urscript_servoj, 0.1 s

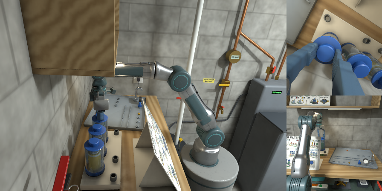R joints -31 30 61 0 90 -10, 556 317 191, -1 -1 -100, -65 76 0, 42. Torso joints 32. Base. Camera 51 1014 720, 34 -84 -42, -91 -40 7
servoj([-0.5436, 0.5304, 1.0581, 0.0000, 1.5638, -0.1689])
rq_move(137)
set_torso([0.032])
set_base([0.000, 0.000, 0.0000])

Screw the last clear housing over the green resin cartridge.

servoj([-0.5456, 0.5465, 1.0349, -0.0049, 1.5543, 0.2299])
rq_move(166)
set_base([0.000, 0.000, -0.0002])
